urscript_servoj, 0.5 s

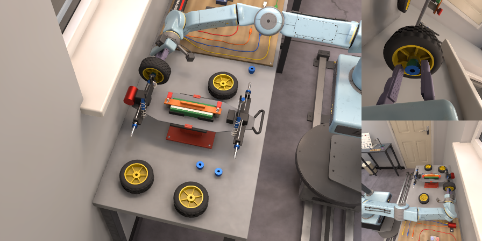R joints 7 86 45 25 21 91 -81, 800 199 139, 6 100 0, -65 4 76, 33. Torso joints 494. Base. Camera 463 1164 1301, 15 -53 -83, -97 -25 -2
servoj([0.1283, 1.4962, 0.7778, 0.4414, 0.3608, 1.5867, -1.4206])
rq_move(137)
set_torso([0.494])
set_base([0.000, 0.000, 0.0000])

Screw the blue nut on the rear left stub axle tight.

servoj([0.1414, 1.5169, 0.8587, 0.4490, 0.2800, 1.5708, -2.0314])
rq_move(199)
set_base([0.000, 0.000, -0.0003])
